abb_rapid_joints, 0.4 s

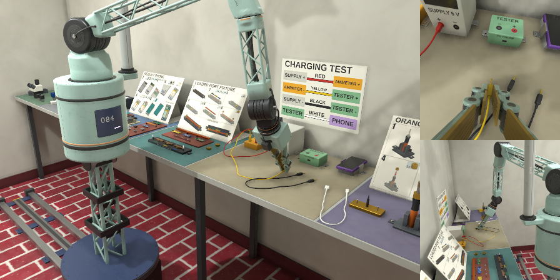R joints -23 67 103 -85 -30 19, 711 466 42, -1 53 -85, 100 3 0, 10. Torso joints 325. Base. Camera 1479 -757 670, -66 67 -34, 71 70 -1
MoveAbsJ [-22.6,67.2,102.7,-85.1,-29.8,18.6], vmax, fine, tool0;
g_MoveTo 9.7;
Set_torso [325.1];
Set_base [0.0,0.0,0.0];

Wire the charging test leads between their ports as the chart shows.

MoveAbsJ [-21.9,65.5,106.3,-70.6,-29.0,15.0], vmax, fine, tool0;
g_MoveTo 0.0;
